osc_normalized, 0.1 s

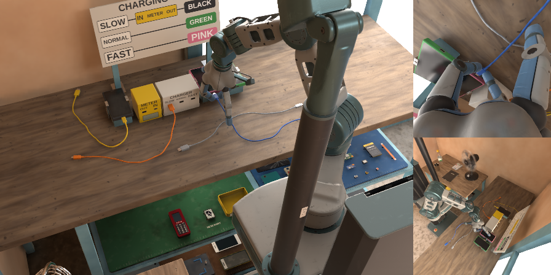R 570 54 56, 22 0 -98, 2 100 0, 8, tips 0 -14 157, 109 0 149, 0 14 158, -110 0 149. Base. Camera -489 534 1123, 62 -26 -74, -38 -92 0

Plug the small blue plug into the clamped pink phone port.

[0.002, -0.001, -0.007, 0.000, 0.000, 0.000, 1.00, 0.000, 0.000, 0.000, 0.000, 0.000, 0.000, 0.000, 0.000, 0.000, 0.000, 0.000, 0.000, 0.000, 0.000, 0.000]
